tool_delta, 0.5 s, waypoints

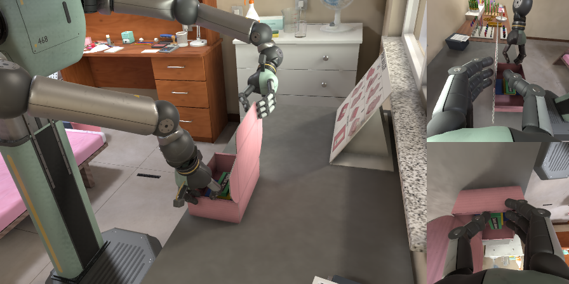R -83 590 755, 15 91 40, -94 0 35, 26, tips 0 -23 145, 23 21 146, 0 21 147, -23 22 147. L 77 428 929, -34 34 -88, -93 0 36, 17, tips 0 19 145, 23 -17 147, 0 -16 147, -23 -17 147. Base. Camera 1439, -5 49 87, 100 10 0

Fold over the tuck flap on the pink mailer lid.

R502500504500500500501t500499501i500501500m500500500r500500499 L504499512500500501483t500491500i500509500m500509500r500509500 B500500500
